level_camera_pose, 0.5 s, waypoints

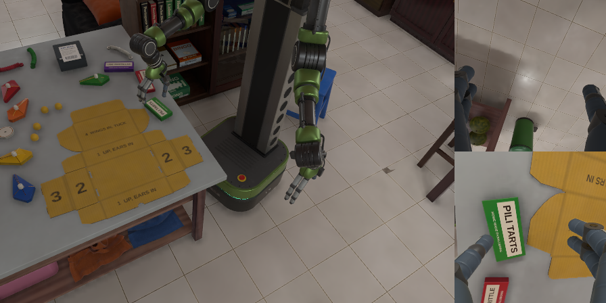R -206 1031 1109, -11 96 -27, -69 -27 -67, 91, tips 0 -55 146, 12 54 147, -12 54 147. L 364 1045 713, -2 100 -6, 70 6 71, 126, tips 0 75 145, 12 -74 147, -12 -74 147. Base. Camera 1886, 7 77 63, 100 -9 0
R449758527489596473431473433091t500500500i500500500m500500500 L591761428498600494570506571126t500500500i500500500m500500500 B500500500

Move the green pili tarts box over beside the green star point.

R454756531493597476430478432092i500501500m500501500
